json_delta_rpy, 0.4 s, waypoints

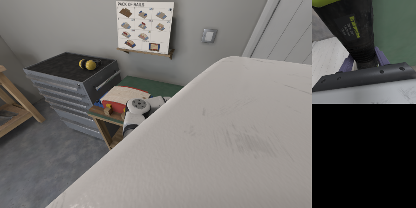R 338 -679 47, 13 -41 -90, 96 30 0, 59. Base. Head -52 42. Camera 222 -67 664, 46 -58 -67, -79 -62 0

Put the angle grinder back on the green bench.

{"arm": {"position": {"x": -1.0, "y": 0.8, "z": -2.6}, "rotation": {"roll": -0.3, "pitch": 0.0, "yaw": 0.0}, "grip": 0.44}, "base": {"forward": 0.0, "left": 0.1, "turn_left": 0.0}}
